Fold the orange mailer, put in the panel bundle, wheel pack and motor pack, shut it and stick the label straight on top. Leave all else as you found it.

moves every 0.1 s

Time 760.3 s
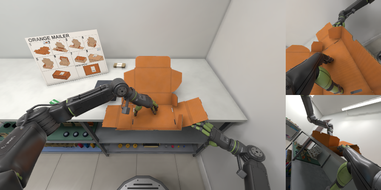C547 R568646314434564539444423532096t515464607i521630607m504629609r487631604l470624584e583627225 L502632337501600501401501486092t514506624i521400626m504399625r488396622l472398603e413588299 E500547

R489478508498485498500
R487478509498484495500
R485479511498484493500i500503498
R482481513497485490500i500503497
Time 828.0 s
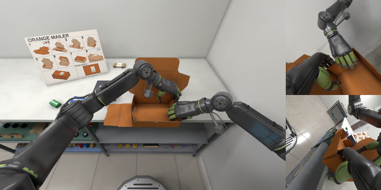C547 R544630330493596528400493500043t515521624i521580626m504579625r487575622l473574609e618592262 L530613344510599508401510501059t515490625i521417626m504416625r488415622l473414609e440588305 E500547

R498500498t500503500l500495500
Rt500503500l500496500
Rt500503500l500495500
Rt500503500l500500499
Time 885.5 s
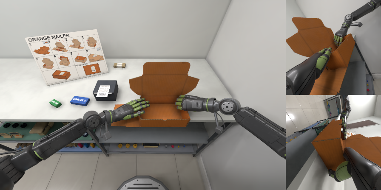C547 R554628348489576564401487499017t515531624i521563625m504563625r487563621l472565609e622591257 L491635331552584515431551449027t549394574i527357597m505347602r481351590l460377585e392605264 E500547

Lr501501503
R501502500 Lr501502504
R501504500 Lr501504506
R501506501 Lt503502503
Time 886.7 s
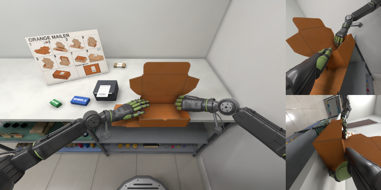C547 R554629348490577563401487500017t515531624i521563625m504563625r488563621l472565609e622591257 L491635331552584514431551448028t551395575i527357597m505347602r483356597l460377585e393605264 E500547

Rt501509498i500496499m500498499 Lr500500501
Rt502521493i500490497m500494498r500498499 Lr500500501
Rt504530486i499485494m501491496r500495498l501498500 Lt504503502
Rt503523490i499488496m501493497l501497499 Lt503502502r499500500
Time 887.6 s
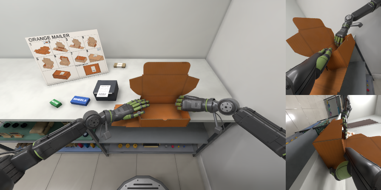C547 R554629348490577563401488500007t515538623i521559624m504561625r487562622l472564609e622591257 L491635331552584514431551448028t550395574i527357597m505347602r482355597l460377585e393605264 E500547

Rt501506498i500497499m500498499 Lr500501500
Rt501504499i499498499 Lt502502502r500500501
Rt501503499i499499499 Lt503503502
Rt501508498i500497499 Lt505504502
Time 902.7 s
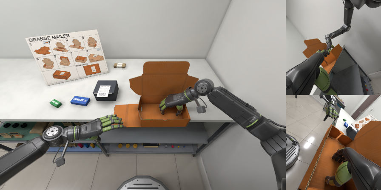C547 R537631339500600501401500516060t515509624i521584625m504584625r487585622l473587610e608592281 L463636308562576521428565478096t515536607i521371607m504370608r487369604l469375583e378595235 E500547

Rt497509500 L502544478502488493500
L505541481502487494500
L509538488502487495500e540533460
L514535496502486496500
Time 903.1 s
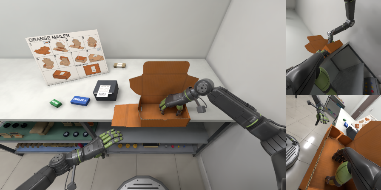C547 R537631339500600501401500516060t515509625i521584625m504584625r487585622l473587610e608592281 L464653300564568536440573467096t515536607i521371607m504370608r487369604l469375583e391609216 E500547

L516526507501486497500
L514515518501489499500
Rt497509499m501499501 L511506526501492499500
L509501528501493499500
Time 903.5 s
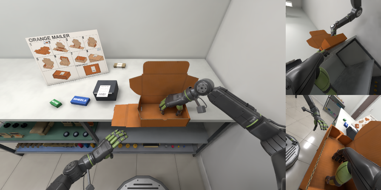C547 R537631339500600501401500516060t515509625i521584625m504585625r487585622l473587610e608592281 L470661307559565548450576459096t515536607i521371607m504370608r487369604l469375583e405619213 E500547

L506499522500495500500
Rt498508500 L503499510500498500500
Rt499506500
Rt500505500
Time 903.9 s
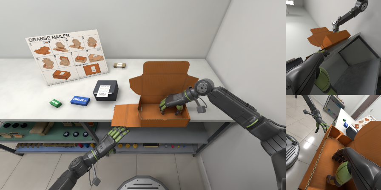C547 R537631339500600501401500516056t513513624i521584625m504584625r487585622l473587610e608592281 L471661312557564551452577458096t515536607i521371607m504370608r487369604l469375583e408621215 E500547

Rt500504500 Lt500499501i500501501m500501501r500501501l500501501
Rt501503500 L500490502t500492508i500512510m500512510r500512510l502509510
Rt501502500 L499476502500502500500t500488510i500512510e480489504
Rt501502501 L499469503500504500500t500489508i500513510m500512509r500512509l502508508
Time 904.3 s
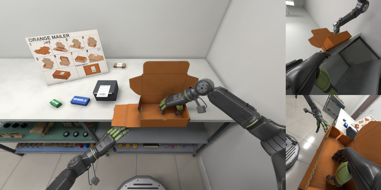C547 R537631339500600502401500516056t513513624i521584625m504584625r487585622l473587610e608592281 L471656312558564550451577458096t515529614i521380615m504379616r487379613l471382591e404619216 E500547

Rt502501501 L500470504500507500500t500492505i500514509m500512508r500512508l501510508
Rt502501501m500499500 L503472506500510500500t500495502i500515507m500511507r500512507l500510508
Rt502500501 L506474508500512500500t500496502i500516505m499511504r500513504l500511508
L508474509500514500500t500496502i500511502m499511501r500513502l501510506
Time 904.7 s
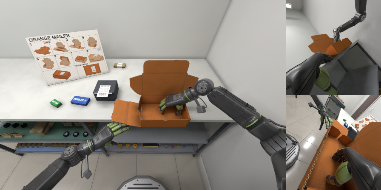C547 R537631339500600501401500516056t513512624i521584625m504583625r487585622l473587610e608592281 L472645313563564543447577464096t515521618i521395624m505395625r487392621l471392600e394614224 E500547

Rt503500500 L509474509500515502500t500494504i500511501m499511500r500513500l501510505e479484538
Rt503499500m500501500 L510476510500515503500t500492504i500512500m499511500r500512500e482484540
Rt504499500 L511479511500514503500t500487504i500511500m499506500r500512500l500502501
Rt504499501m501501501 L513481512500514503500t500487503i500504500m500503500r500506500l500503502
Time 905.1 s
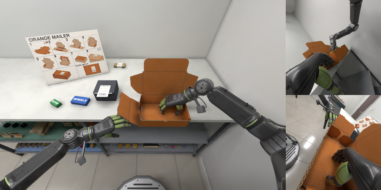C547 R537631339500600501401500515056t514511624i521583625m504583625r487585622l473587610e608591281 L476634316570566528437575479080t515511624i521413626m504417626r487411621l472403606e388608240 E500547

Rt504499501i500501501m501502501 L515483513500513503500t500490501i500503500r500505500l500510503
Rt504498501 L513486512500511504500t500489500
Rt504497501 L511486511500509505500t500490500
L510485512501507504500t500497500
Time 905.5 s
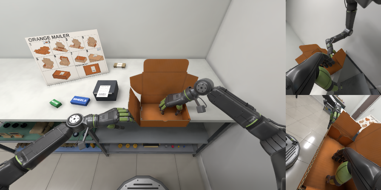C547 R537631339500600501401500515057t514512625i521584626m505584625r487585622l473587610e608591281 L481628321570570516431571490064t515495625i521416626m505418626r488415621l472413609e388606254 E500547

L508484513501504503500t500492500i500506499m500502499
Rt505496500i500501499 L507483513502502502500t501478499i500513499m500505499
Rm499502500 L507482513503501501500t502467495i500517498m500507498
Rt505495500 L508483513504499499500t499505500i500493501m499494501
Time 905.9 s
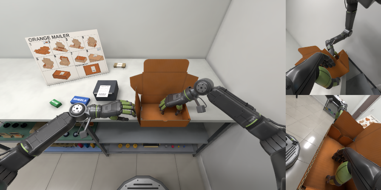C547 R537631339501600501401500515057t514512624i521584625m505583625r487585622l473587610e608591281 L483622326568571515428570495041t516480625i521426625m505423624r488416621l472413609e390604262 E500547

Rm499502501 L510485513504497496500t499517501m499490502e506502508
L514488513505497493500m499489501
Rt505495500 L519491513505497492500m500496500
Rm499503501 L523495513505496494500i500496500m500501500
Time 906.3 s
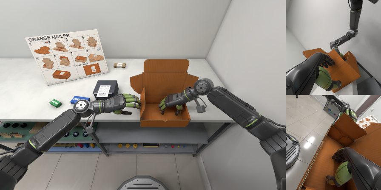C547 R537631339501600501401500515058t514511624i521584625m504583625r487585622l473587610e608591281 L489615332574564523435576498058t515490625i521420626m504413625r488416621l472413609e395607265 E500547

Rt506495501i500499501 L525499513505495497500i501494500
Rt506495501 L520502510i501494500
Rm499504501 L510502505501498501500i501495500
Rm500504501
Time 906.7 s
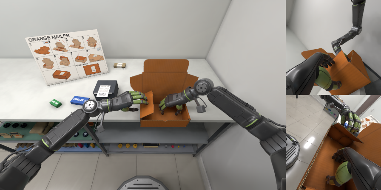C547 R537631339500600501401500515058t514511624i521585626m504584625r487585622l473587610e608591281 L496615337574560529437578498061t515491625i521414626m504416626r488416621l472413609e400611267 E500547

Rt506494501
Li500500499
Rt507493500i499499499 L504501502501500505500i500501500
L508501505502499513500i500502500
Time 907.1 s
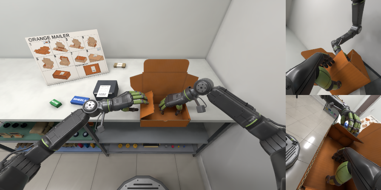C547 R537631339500600501401500515058t515511625i521584626m504584625r487585622l473587610e608591281 L497615337572562530435576499062t515491625i521413625m504416626r488416621l472413609e400610268 E500547

L511502507502498518500i499503500e488469529
Re503500497 L510503507502498519500i499503500e490465531
Ri500501501 L509504506502498518500i500503500e495467528
Rt507493501 L508504505502499518500i500503500
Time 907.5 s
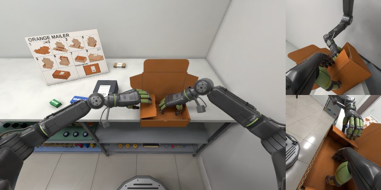C547 R537631339500600501401500515058t515511624i521584625m504584625r487585622l473587610e608590281 L500617340553578533417556499061t515491625i521415625m504416626r488416621l472413609e396596280 E500547

L506503503501499514500i500503500
Rt507492501
hold
Rt503496500m500501500
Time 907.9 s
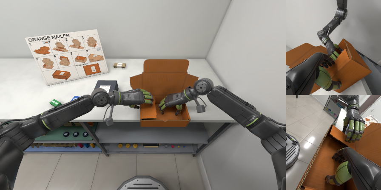C547 R537631339500600501401500515058t515511625i521584626m504585626r487585622l473587610e608590281 L501618341542584534411546498060t515491625i521416625m504416626r488416621l472413609e397591285 E500547

Rt501505500i500497500m500498500 Li500503501m500502500r500501500l500502500
Rt501514498i500493499m500495499 L504502499500500505500t500496500i500506501m500505500r500505500l500506500
Rt501520497i500490499m500493499 L510506498499501513500i500505500m500505500
Rt502516498m500496499 L511509498497501517500i500499500m500506500r500505500l500505500
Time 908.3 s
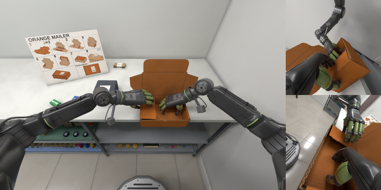C547 R537631339501600501401501515051t514514624i520581625m504580625r487585622l473587610e609590281 L502619341535587534407538499055t515490625i520420626m504420626r488419621l472419609e399589289 E500547

Rt502509499i500496500 L507512500495501518500t500501500m500506500r500505500l500505500
Rt501502500i500499500m500502500 L503515501492502518500t501500500m500506500r500505500l500506500
R501511498499500500500t501497501i501501501m500503501 L500515501491502517500t502492499i500505499m500502499r500504500l500502500
Rt501495501i501502500 L497513501491501515500
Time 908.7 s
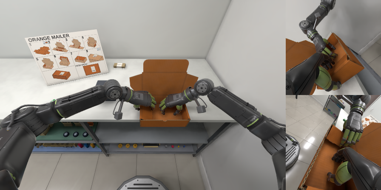C547 R537631339500600501401500515045t515520623i521579625m504581625r487585622l473587610e608591281 L502625340511597524401512499053t515490624i521419626m504425625r488425622l472425609e407585297 E500547

Rt500494501i500503500 L494511501491500513500t501494500
Rt500493501m500502500 L493508501491500507500
L493505501492500500500t500495500i500505500m501505500r500502500l500503500
Rt500492501 L494503501494500494500r500505500l500505500
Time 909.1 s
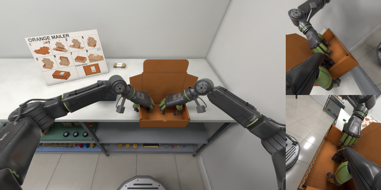C547 R537631339500600501401500515046t515520623i521580625m504582625r487585622l473587610e608590281 L499629340501599511400501498044t516483624i520423625m504425625r488427622l472425609e410583300 E500547

Ri500504500 L495501501497500494500t500496499m500505500r500505500l500505500
Ri500504501 L497500500499500497500t500496500i500504500m500506500r500505500l500504500
R502510497t500492501m500502501 Lt500496500i500504500r500501500l500503500
Lt500495499i500505499m500506499r500502499l500503500
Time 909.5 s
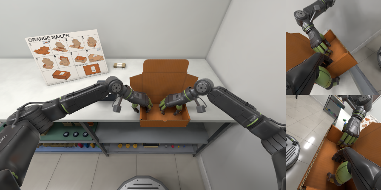C547 R537631339500600501401500515046t515519623i521579625m504582625r487585622l473587610e608591281 L498630340507599508400507498033t516477624i520429625m504430626r487431622l472431609e409585298 E500547

R500499500500500500500 Lt500493499i500505500m500507499r500502499l500504500
Lt500493499i500506500m500507499
Lt500493499i500505500m500506499l500503500
Lt500491498i500506499m500507498l501503500
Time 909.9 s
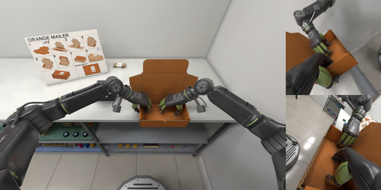C547 R536631338500600500401500515055t515513624i521583626m504583625r487585622l473587610e608590280 L498630340507599507400507498025t516473623i520433625m504433626r488433621l472435609e409585297 E500547

R500500498 Lt500489497i500507498m500508498l501503500
Lt501488497i500507498l500503500
R501504497 L499499498500500498500t501486497i500508498m501508498r500501500
R502509495 L497498498499501496500t501485496m501509497
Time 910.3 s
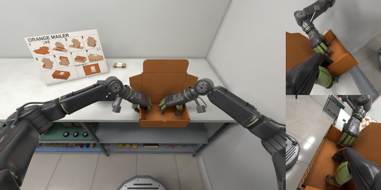C547 R536631338500600501401499515055t515513624i521583626m504583625r487585622l473587610e608590280 L498630340508599508400508498023t516472623i521434625m504434626r488433621l472438609e408585297 E500547

R502511495499500499500 L496497498499501494500t501484496i500509498l500501500
Rt501498501 L496497499500500492500t501483495i500510497m500510496r500501500
R502511496 L496496499500500493500t501483495i500512497m500511496l501502500
L497495499500500494500t502482494m500512496r500501500
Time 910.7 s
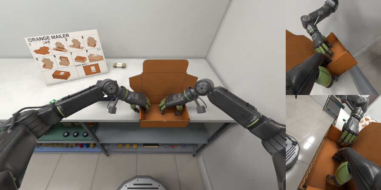C547 R536631338500600501401500516055t514514624i521584626m504584625r487585622l473587610e608591280 L497629339517598507401517499021t515470623i521434625m504434626r488434621l472438610e406588294 E500547

L497495500t502481494i499513496m501513496r500502500l501503499
Lt502479493i499514496
Lt502478492i499515495m501514495r500502500
Lt502477491i500516495r500502500
Lt502476491m500514494r500503499
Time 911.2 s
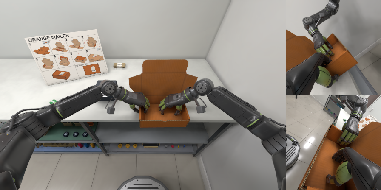C547 R536631338500600501401500516055t514514624i521584626m504584625r487585622l473587610e608591281 L497629339520598507402521500020t516470623i521435625m504435627r487435621l472438609e405589294 E500547

L497494501501499498500t502475491i499517495m500515494
L496493501501499496500t502474490i499517494
Lt503473489i499517494
L496494502500499498500t503472488i499518493m501515493
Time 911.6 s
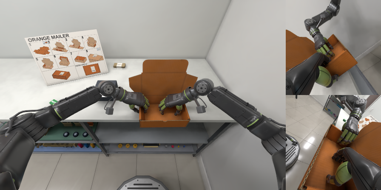C547 R536631338500600501401500515055t514514624i521584626m504584625r487585622l473587610e608591281 L497629339523597507403523500018t516469623i521436626m503436627r487436621l472438609e404589292 E500547

Lt503470488i499520493m501517493
hold
Lt503469486i499520492m502517492r501503500l500503499
L498494501
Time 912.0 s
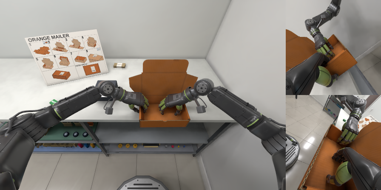C547 R536631338500600501401500516055t514514624i521584626m504584625r487585622l473587610e608591281 L496629339524597506403524500015t516467623i521438625m503438627r488437621l472438609e404589292 E500547

Lt504468485i499520492m501517492
L497494501501499498500t504466484i500521492m500518492r500503499
L496492501501499497500
L496492502500499497500t505465483i500521492m502517492r500503499
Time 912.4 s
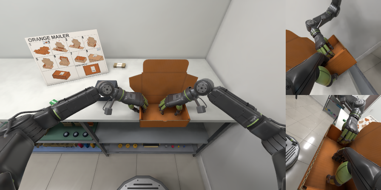C547 R536631338499600501401499515055t514513624i521584625m504584625r487585622l473587610e608591281 L496628339526596507403526500010t515465623i520441625m502441626r488439621l472439609e403590292 E500547

Lt505464482i500521491m503518492l501503500
L499493501
Li500519492r500502500l500504499
Lt503468483i497518492l499504499
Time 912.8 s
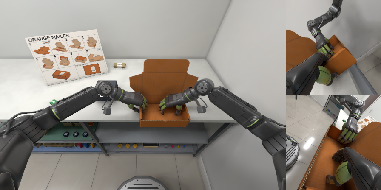C547 R536630338499600501401499515055t514513624i521583625m504584625r487585622l473587610e608591280 L495628339527596507404527499004t517463623i523444624m505444626r488441620l473440609e403590291 E500547

L499495499502499501500t501483494i498509497m500507497r500501500l499502500
L498496498505498503500t500500499i502500500m500499500r500499500l500499500
L498496500510496505500t501502500i503498500m500497500r500497500l501497500
L499495502515495507500t500503500i501497499m500497499r500496500l500497500
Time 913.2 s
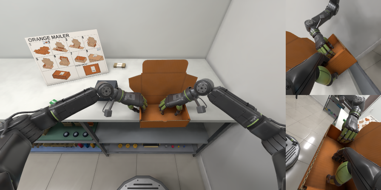C547 R536631338500600501401500515055t514514624i521584626m504584625r487585622l473587610e608591281 L495628339523597512403523499007t517464623i522442625m505442627r488440621l472438609e401589291 E500547

Rt501497500 L499497503517496507500i501498499l500497500
L500499504518497505500t500501500
L501500505518497504500r500501500
L501500505518497504500i500501500r500502500
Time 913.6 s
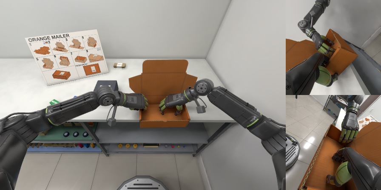C547 R536631338500600501401500515055t514513624i521583626m504584625r487585622l473587610e608591281 L495627342512591541401514499012t517466623i523439624m505439626r488437621l473435609e400588290 E500547

L501501505518498504500m500502499r500504500
L501502505517498504500i500502500
L501501505515498503500r500503499
L501501504513499502500i500501500m500502500r500503499
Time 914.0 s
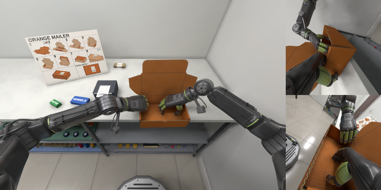C547 R536631338500600501401500516055t513513624i521583626m504584625r487585622l473587610e608591281 L495628345506578562400509498011t517466623i523440625m505440626r488440621l473435609e400593287 E500547

L501501503509499502500
L501501502504499501500r500502499
L500500501
Li500501500
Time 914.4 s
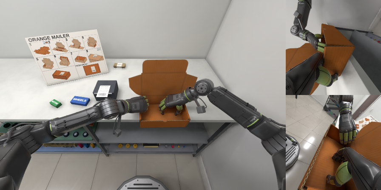C547 R536631338500600501401500516055t513513624i521583626m504584625r487585622l473587610e608591281 L495628346504573568400507498010t517466623i523441625m505441626r488441620l473435609e401596285 E500547

Lt499501500i499500500m499502499r500498501l500501500
Lt498500502i498503501m499501500r500497501l500505500
L499501499500499500500
L499502498t499497501i499504500l500505500
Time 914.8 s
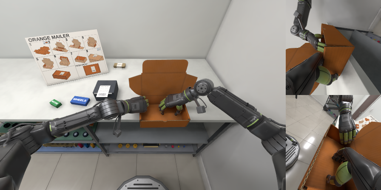C547 R536631338500600501401500516055t513513624i521583626m504584625r487585622l473587610e608591281 L495628346504573568400507498010t515466625i521442626m504441626r488438621l473439609e401596285 E500547

L500504499500499499500t500494499i500499499m500501499l500505500
L500505500t500494499l500500499
L499506500500500499500t501498499i500503499m500502499r500499500l501502499
L499507500t502492498i500507499m500504499
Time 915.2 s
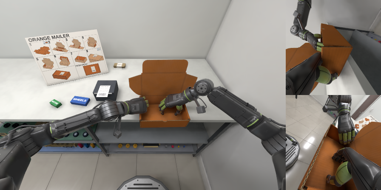C547 R536631338500600501401500516055t513513624i521583626m504584625r487585622l473587610e608591281 L495629346505572569400509497007t514464624i521442625m504441625r488437621l472439609e401598284 E500547

L499508501t503486495i499510498m500506498r500501500l501501500
L499508501t503483494i499509497r500501500l501501500
Ll501502500
Lt504483494r500501500
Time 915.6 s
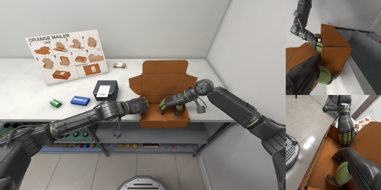C547 R536631339500600501401500516055t513513624i521584626m504584625r487585622l473587610e608591281 L495630346505573569400509497005t514463624i521444625m503442625r488439621l472440610e401598284 E500547

Li500509497
hold
Lt506472488i499515494m501508497r500502499l501503499
Lt507462479i498521490m501511495r500504499l501504499
Lt508462478
Lt508461478i498522490m501511495
Lr500503499
Li497522489
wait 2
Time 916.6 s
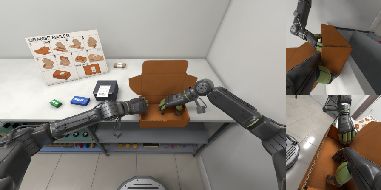C547 R536631339500600501401500516055t513514624i521584626m504584625r487585622l473587610e608591281 L495630346505573569400509497003t514462624i521445625m504443625r487441621l472440609e401598284 E500547

Lt506472487i499516493m500508497l501503499
L499508500t502491497i500505498m500502499r500501500l500501500
Lt500501500i500499500m500499500r500499500l500498500
Lt500503500i500497500m500497500r500496500l500497500
L500508501500500497500t501505500i500495500m500495500r500494500l500495500
L501508501500500494500t502513500i500486500m500487500r500489500l500491500
